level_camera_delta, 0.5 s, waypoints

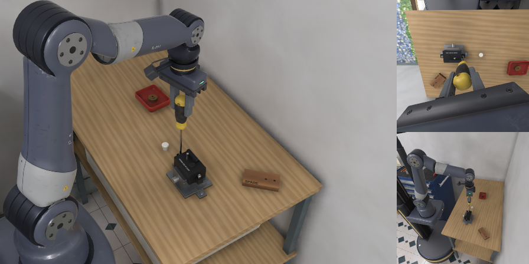R -14 764 863, -1 100 -2, -77 0 64, 33. Base. Camera 997, 2 70 71, 100 -4 0

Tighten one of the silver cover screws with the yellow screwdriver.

R501503499499635500491 B500500500
